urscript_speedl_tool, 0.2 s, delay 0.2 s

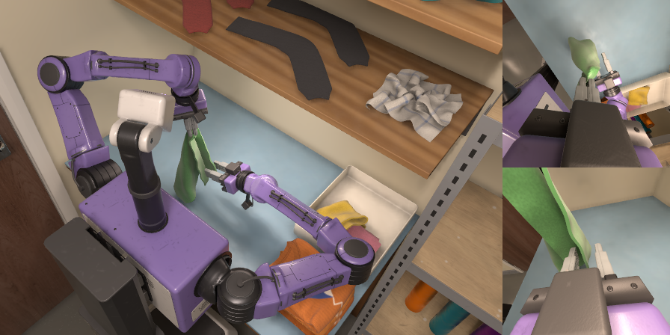R -78 1050 877, -75 31 58, 62 0 79, 33. L -131 850 851, 5 100 6, 96 -6 29, 4. Base. Camera 1189, 3 76 65, 100 -4 0

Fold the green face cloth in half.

speedl(in_tool([0.000, 0.000, 0.000, 0.00, 0.00, 0.00]), a=5) # right
rq_move(165) # right
speedl(in_tool([0.000, 0.000, 0.000, 0.00, 0.00, 0.00]), a=5) # left
rq_move(238) # left
set_base([0.000, 0.000, 0.00])
